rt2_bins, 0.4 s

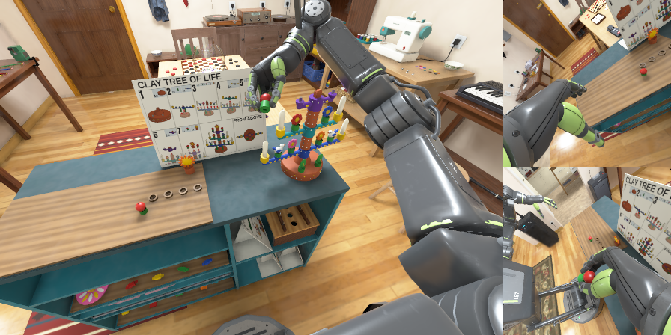R 478 -175 323, -80 31 -51, 52 79 -33, 15, tips 15 32 125, 23 62 126, 6 62 126, -10 43 56, -22 41 51. L 377 398 265, 1 0 -100, -100 0 -1, 96, tips 15 12 123, 21 -106 124, 4 -106 125, -13 -107 122, -28 -104 102. Base. Camera 99 -23 531, 67 -21 -71, -30 -95 0

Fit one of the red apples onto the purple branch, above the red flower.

0 135 115 129 113 96 142 255 128 128 128 128 128 128 128 128 128 128 128 128 128 128 128 128 128 128 128 128 128 0 128 128 128 128 128 128 128 128 128 128 128 128 128 128 128 128 128 128
